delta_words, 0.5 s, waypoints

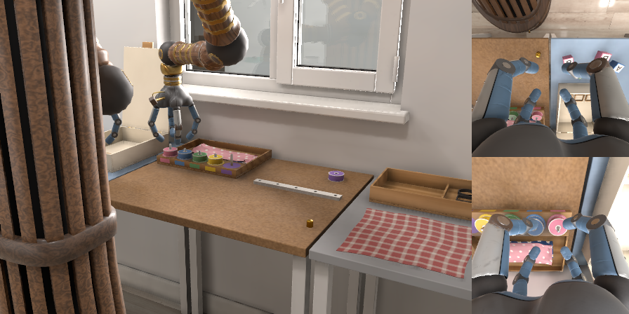R -212 459 1682, 0 100 1, -26 -1 96, 75, tips 0 -47 179, 47 -1 179, 0 48 179, -47 0 179. L -434 411 1473, 0 100 0, -96 0 -26, 70, tips 0 45 179, 45 0 178, 0 -45 179, -45 0 179. Base. Camera 560, 0 30 95, 100 0 0

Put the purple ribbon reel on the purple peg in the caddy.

R right 177 up 5 near 57 tipaway 2 tipright 1 open 1t500500500i499500501m500500501r500500500 L right 1 tipaway 0 open 1t500501500i499500500m500500500r500500500 B500500500
